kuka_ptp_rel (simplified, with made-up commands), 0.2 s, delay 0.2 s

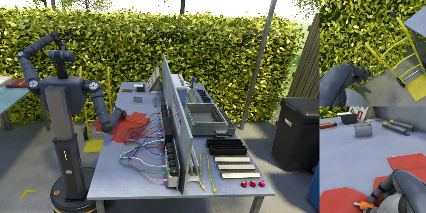R joints -41 18 22 124 25 -37 54, 355 -372 25, 46 40 -79, 68 -74 2, 0, tips 15 35 124, 16 57 126, 6 44 67, -10 40 59, -21 40 53. L joints 129 33 -82 85 91 -99 52, 530 143 589, 0 0 -100, -100 0 0, 96, tips 15 12 123, 21 -106 124, 4 -106 125, -13 -107 122, -28 -104 102. Torso joints 761. Base. Camera -1512 -630 1081, 89 -7 -45, -6 -100 4

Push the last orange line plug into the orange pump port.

R: PTP_REL {A1 -0.47, A2 0.22, A3 -0.10, A4 -0.25, A5 0.47, A6 1.19, A7 -0.33}
R: GRIP(0.2)
R: SET_middle({middle_x 0.1, middle_y 1.2, middle_z -1.3})
R: SET_ring({ring_x -0.9, ring_y 1.8, ring_z 0.3})
